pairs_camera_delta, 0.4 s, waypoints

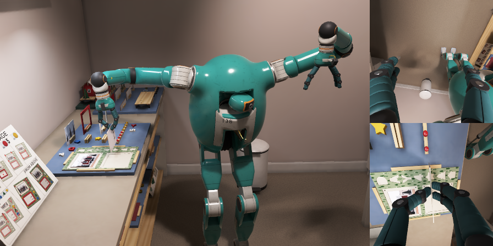R -356 18 1682, 17 92 34, 99 -15 -8, 0, tips 0 -7 145, 12 7 146, -12 7 146. L 601 -165 1531, 3 93 36, -99 8 -11, 126, tips 0 75 145, 12 -74 147, -12 -74 147. Base. Camera 745, -3 -93 -35

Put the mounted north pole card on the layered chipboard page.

R: position x=+55 y=+33 z=-71 rotation rx=-0.7 ry=+2.3 rz=-6.1 thumb thumb_x=+0 thumb_y=+10 thumb_z=-5 index index_x=+0 index_y=-9 index_z=-4 middle middle_x=+0 middle_y=-8 middle_z=-3 | L: position x=+0 y=+0 z=+0 | base forward=+0 left=+0 turn_left=+0.0
